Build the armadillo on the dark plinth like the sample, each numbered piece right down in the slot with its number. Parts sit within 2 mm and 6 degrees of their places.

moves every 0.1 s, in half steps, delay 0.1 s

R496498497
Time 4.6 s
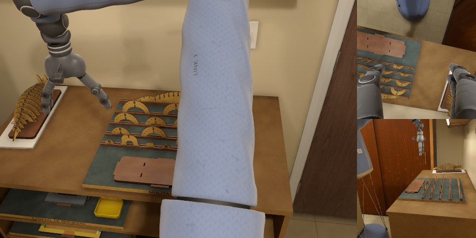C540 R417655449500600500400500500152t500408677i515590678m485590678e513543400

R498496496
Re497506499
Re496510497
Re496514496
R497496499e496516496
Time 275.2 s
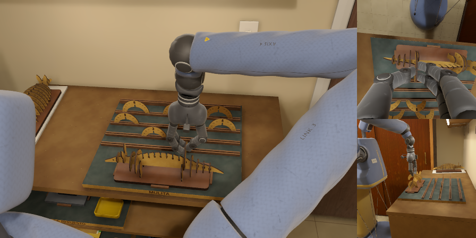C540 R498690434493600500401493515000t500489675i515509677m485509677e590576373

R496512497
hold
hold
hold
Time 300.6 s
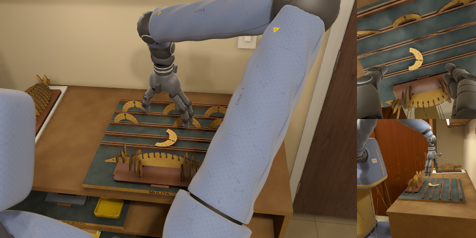C540 R483690476500600500588500453139t500418677i515580679m485580679e555565400

R509500491t500507500i500490500m500489500
R508500494t500506500i500489500m500489500
Rt500506500i500489500m500488500
R501498497t500507500i500489500m500489500
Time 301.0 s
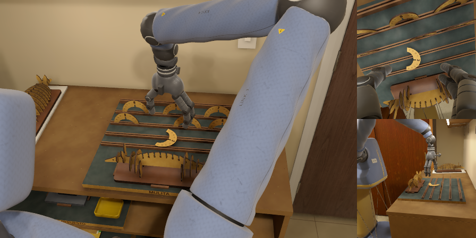C540 R486690474500600500588500453117t500427677i515567678m485567678e557565399

Rt500507500i500489500m500489500
Rt500508500i500489500m500488500
Rt500509500i500489500m500488500
Rt500509500i500488496m500488494
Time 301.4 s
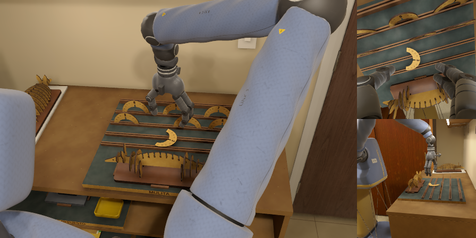C540 R486690474500600500588500453094t500437677i515554678m485552678e557565398

Rt500509500i500488490m500488488
Rt500509499i500488484m500487483
Rt500509499i500489486m500490488
Rt500511491i500496492m500497493
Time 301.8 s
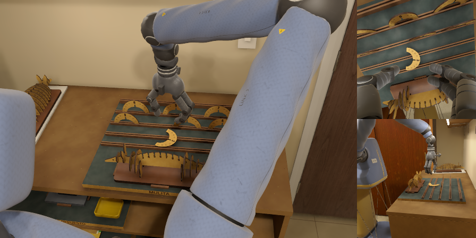C540 R486690474500600500588500453065t500448676i515537665m485535664e557565398

R496506497t500512486i500496497m500498498
R497518499t500512484i500498499
R497544499t500510495i500497499m500497500
R497572499t500507504i500492498m500492498
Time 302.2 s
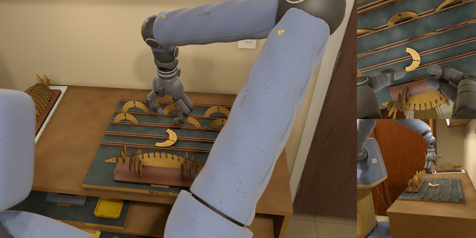C540 R486693474501600500588500453046t500464661i515532660m485532660e557566399

R499588498t500497503i500500501m500500501e502548535
R499592498t500499496i500502501m500502501e515572539
R496574497i500503501m500503501e524578535
R499548498t500502496i500502500m500502500e518556522
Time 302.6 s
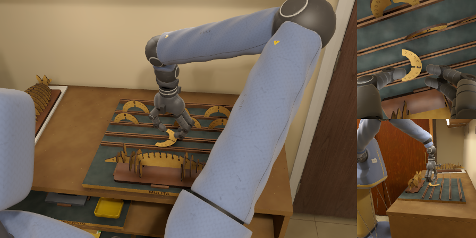C540 R486713474501600500588499453043t500465661i515531660m485530660e558577407

R499522498t500501498
hold
hold
hold
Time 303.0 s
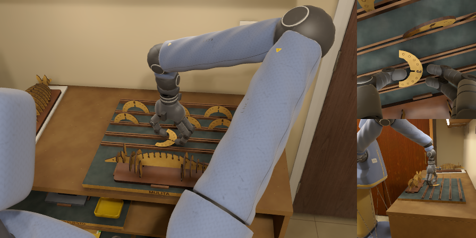C540 R486718474501600500588500453042t500467659i515532660m485532660e561584409

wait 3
R497498499
R495502498
R495506498
R497506499
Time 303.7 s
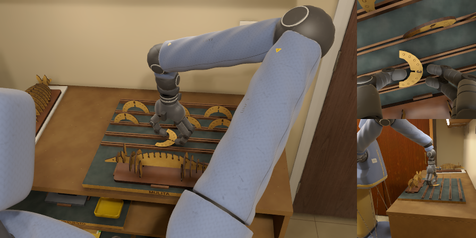C540 R486718474501600500588500453042t500467659i515532660m485532660e560584410

R497506499
R496506497
R496504497
R499502498
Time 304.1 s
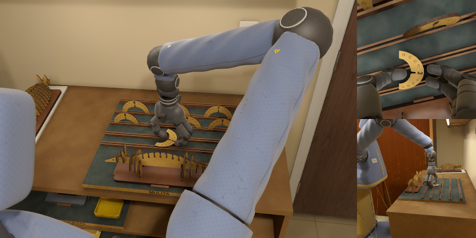C540 R485720474501600500588500453042t500467659i515532660m485532660e560585410

R499502498
R499502498
R497502499
hold
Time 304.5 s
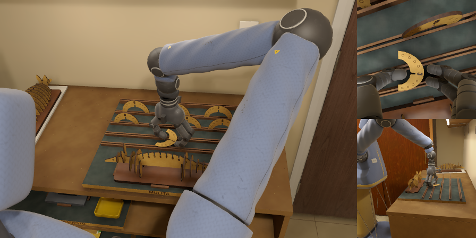C540 R485721474501600500588500453042t500467659i515532660m485531660e560586411

R497498499
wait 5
R498498496t500502500i500498500m500498500
Rt500506500i500495500m500495500
hold
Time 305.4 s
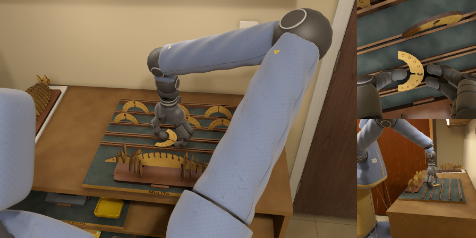C540 R485721474501600500588499453040t500468658i515531660m485531660e560586411

Rt500504500i500495500m500495500
Rt500502500i500495500m500495500
Rt500502500m500495500
Rt500503500i500495500m500495500
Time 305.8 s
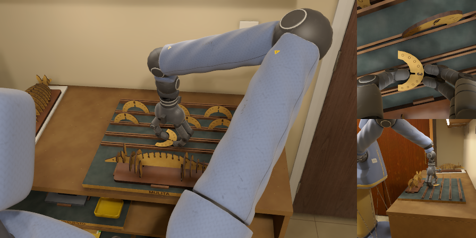C540 R485721474501600500588500453029t500473659i515525660m485524660e560586411

Rt500503500i500496500m500495500
Rt500504500i500496500m500495500
Rt500499500i500496500m500500499
Rt500501499i500499500m500499499
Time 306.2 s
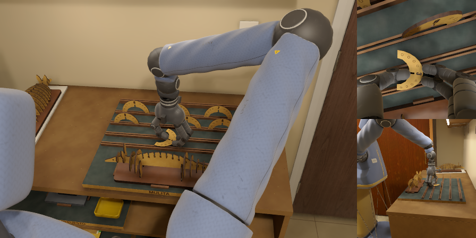C540 R485721474501600500588500453023t500475659i515521660m485521661e560586411

R497500499t500503498i500498499m500497499
Rt500504498m500497499
Rt500505498i500497499m500496499
hold
hold
hold
R499498498
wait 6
R497494499
R497490499
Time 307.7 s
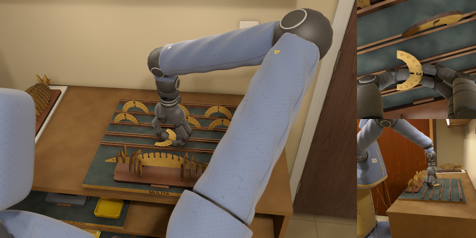C540 R485721474501600500588500453023t500475659i515520660m485520660e560586411

R496484497
R496480497
R499480498
R499482498
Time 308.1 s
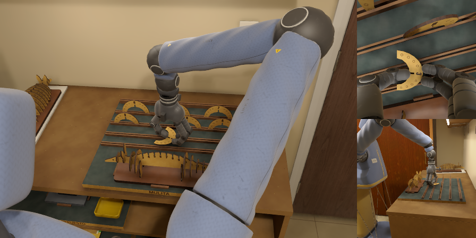C540 R485718474500600500588500453023t500475659i515521660m485521660e561585410

R497488499
R497492499
hold
hold
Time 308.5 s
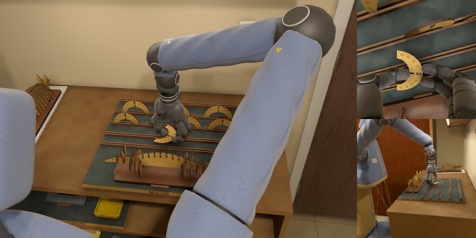C540 R485716474501600500588500453023t500475659i515521660m485521660e561584409

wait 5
R497496499
R497494499
R497492499
R498492496
R498492496
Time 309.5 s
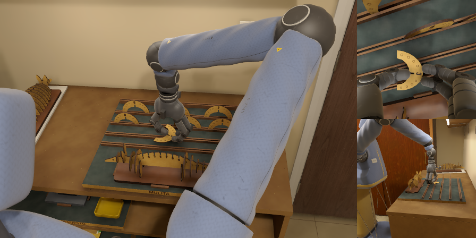C540 R485716475501600500588500453023t500475659i515521660m485521660e561583409

R499490498
R503490496
R508490494500498500500
R519490488
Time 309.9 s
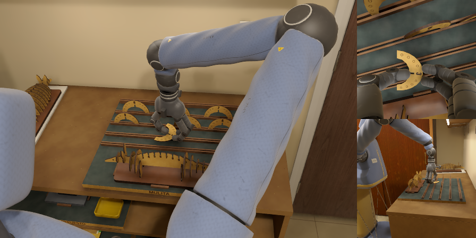C540 R486714474501600500588500453023t500475659i515521660m485521660e561583408

R532492484499496498500
R549494478499494498500
R563496473500494500500t500504499i500496498e546498462
R578496468500492500500e568518453
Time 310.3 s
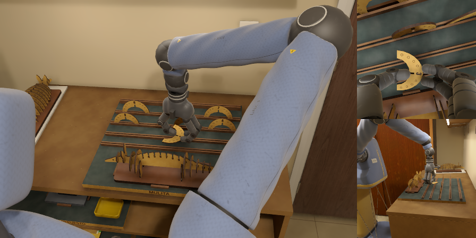C540 R495713470501600500590499456023t500475659i515520660m485521660e567582404

R589496462499490498500e583538447
R596498459499490498500e580532440
R597498458499490498500e570516434
R597496458499490498500e565510429
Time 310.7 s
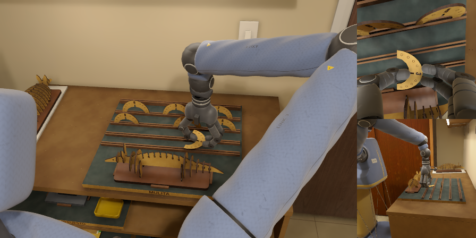C540 R515713462501600500593499463023t500475660i515520660m485520660e583586391

R599496457499490498500e563512428
R599498457499490498500e560516428
R600498459499490498500e556518425
R601498456498490496500e553522427
